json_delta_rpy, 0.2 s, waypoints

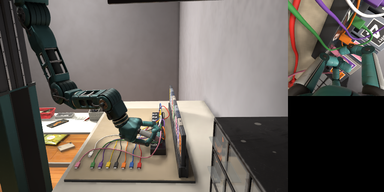R 633 -125 49, 89 17 -43, 43 8 90, 26, tips 0 28 107, 15 9 137, -15 9 137. Base. Camera 759 -858 436, -23 93 -27, 97 24 -3

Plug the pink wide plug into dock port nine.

{"arm": {"position": {"x": 0.6, "y": 0.6, "z": -1.1}, "rotation": {"roll": -0.3, "pitch": 0.1, "yaw": -0.1}, "grip": 0.16, "thumb": {"thumb_x": 0.0, "thumb_y": -1.0, "thumb_z": -0.2}, "index": {"index_x": -0.6, "index_y": -0.1, "index_z": 0.1}, "middle": {"middle_x": 1.1, "middle_y": -0.1, "middle_z": 0.0}}, "base": {"forward": -0.1, "left": 0.0, "turn_left": 0.0}}
